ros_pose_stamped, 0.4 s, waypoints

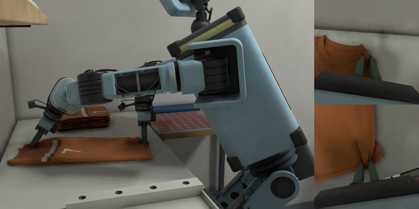R 332 4 815, -1 0 -100, 31 -95 0, 14. L 730 129 818, 56 17 -81, 30 -95 1, 15. Base. Camera -9 1208 1251, 23 -95 -23, -97 -23 -1
right_pose: {position: {x: 0.3317, y: 0.0035, z: 0.8147}, orientation: {x: 0.988, y: 0.157, z: -0.005, w: 0.001}}
right_gripper: {position: 0.0143}
left_pose: {position: {x: 0.7304, y: 0.1288, z: 0.8182}, orientation: {x: -0.941, y: -0.145, z: -0.304, w: 0.041}}
left_gripper: {position: 0.0150}
base: {forward: 0.0000, left: 0.0000, turn_left: 0.000}

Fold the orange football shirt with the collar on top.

right_pose: {position: {x: 0.3307, y: 0.0069, z: 0.8127}, orientation: {x: 0.988, y: 0.157, z: -0.004, w: 0.000}}
right_gripper: {position: 0.0057}
left_pose: {position: {x: 0.7293, y: 0.1333, z: 0.8152}, orientation: {x: -0.942, y: -0.143, z: -0.301, w: 0.044}}
left_gripper: {position: 0.0053}
base: {forward: -0.0001, left: 0.0000, turn_left: 0.000}
